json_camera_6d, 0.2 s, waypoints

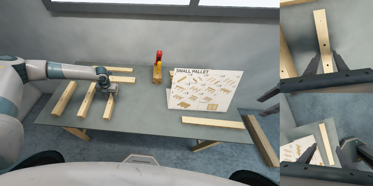R 572 64 507, 0 59 81, -48 71 -51, 76. L -215 48 813, 0 59 81, 100 7 -5, 51. Base. Head 5 54. Camera 727, 0 -59 -81
{"right": {"position": [0.572, 0.064, 0.507], "rotation": [0.875, 0.392, -0.283, -0.483, 0.710, -0.512], "gripper": 0.076}, "left": {"position": [-0.215, 0.048, 0.813], "rotation": [0.089, -0.806, 0.585, 0.996, 0.072, -0.052], "gripper": 0.051}, "base": [0.000, 0.000, 0.000], "head": [0.087, 0.939]}

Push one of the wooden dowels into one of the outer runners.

{"right": {"position": [0.572, 0.064, 0.507], "rotation": [0.875, 0.392, -0.283, -0.483, 0.710, -0.512], "gripper": 0.076}, "left": {"position": [-0.208, 0.016, 0.771], "rotation": [0.089, -0.806, 0.585, 0.996, 0.072, -0.053], "gripper": 0.051}, "base": [0.000, 0.000, 0.000], "head": [0.087, 0.939]}
